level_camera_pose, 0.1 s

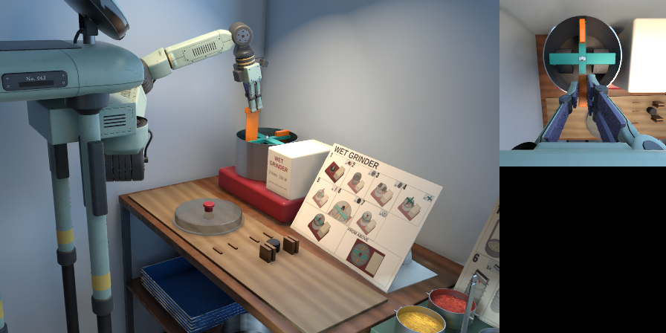R 29 382 1758, 21 96 16, 57 1 -82, 13. Base. Camera 1479, 1 33 95, 100 -4 0
R507595689521596516557501418013 B500500500

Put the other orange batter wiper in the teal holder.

R507596689521596515557500418000
